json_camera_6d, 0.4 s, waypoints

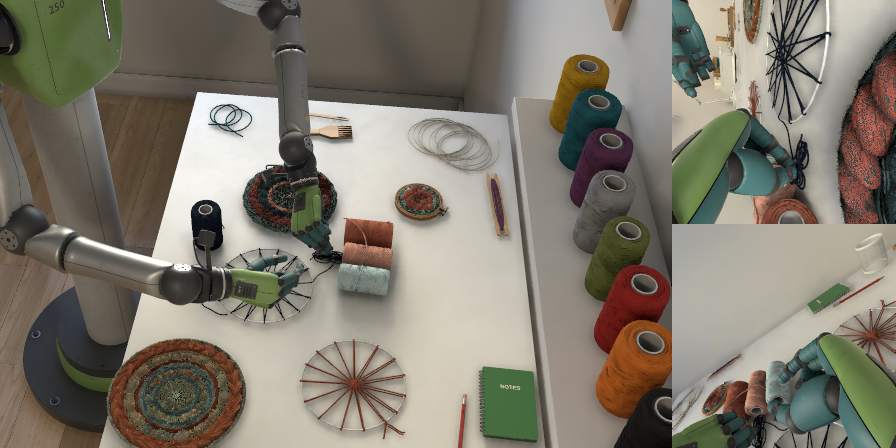R -88 76 1660, 52 -34 79, 83 44 -36, 11, tips 15 28 125, 15 66 126, 6 43 74, -10 40 66, -21 39 60. L -21 52 1844, 59 71 39, 38 -67 64, 0, tips 15 -42 124, 17 -51 126, 7 -45 63, -10 -43 56, -22 -42 51. Camera 1408, 4 -68 -73
{"right": {"position": [-0.088, 0.076, 1.660], "rotation": [0.221, -0.834, -0.505, 0.826, 0.435, -0.358], "gripper": 0.011, "thumb": [0.015, 0.028, 0.125], "index": [0.015, 0.066, 0.126], "middle": [0.006, 0.043, 0.074], "ring": [-0.010, 0.040, 0.066], "little": [-0.021, 0.039, 0.060]}, "left": {"position": [-0.021, 0.052, 1.844], "rotation": [-0.718, 0.228, 0.658, 0.377, -0.668, 0.642], "gripper": 0.000, "thumb": [0.015, -0.042, 0.124], "index": [0.017, -0.051, 0.126], "middle": [0.007, -0.045, 0.063], "ring": [-0.010, -0.043, 0.056], "little": [-0.022, -0.042, 0.051]}}

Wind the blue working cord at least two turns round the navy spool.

{"right": {"position": [-0.088, 0.076, 1.660], "rotation": [0.228, -0.830, -0.509, 0.824, 0.443, -0.353], "gripper": 0.012, "thumb": [0.014, 0.028, 0.125], "index": [0.015, 0.066, 0.126], "middle": [0.006, 0.043, 0.075], "ring": [-0.010, 0.041, 0.065], "little": [-0.021, 0.039, 0.060]}, "left": {"position": [-0.025, 0.033, 1.823], "rotation": [-0.724, 0.235, 0.648, 0.362, -0.670, 0.648], "gripper": 0.000, "thumb": [0.016, -0.053, 0.120], "index": [0.019, -0.041, 0.121], "middle": [0.007, -0.044, 0.063], "ring": [-0.010, -0.042, 0.056], "little": [-0.021, -0.042, 0.051]}}
